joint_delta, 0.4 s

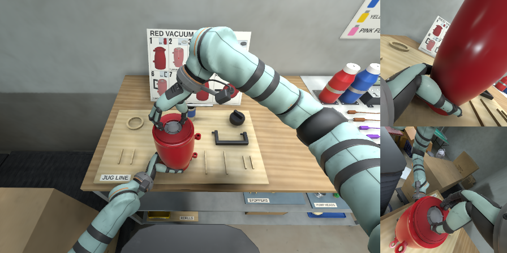R joints 68 25 -41 101 120 -103 7, 384 48 1077, 0 1 -100, -25 97 1, 42, tips 13 12 105, 19 67 106, 5 67 105. L joints -10 19 -28 115 32 -18 68, 379 46 890, 29 -93 -23, -95 -30 -1, 81, tips 12 7 104, 17 -92 102, 4 -86 106. Torso joints 297. Base. Head 0 48. Camera 107 0 1419, 61 0 -79, 0 -100 0

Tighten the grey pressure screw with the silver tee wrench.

R551514507491547494523519t500490500i501509500m500509500 L499498502503500492503488t502476503i501509503m500520499 B500500500
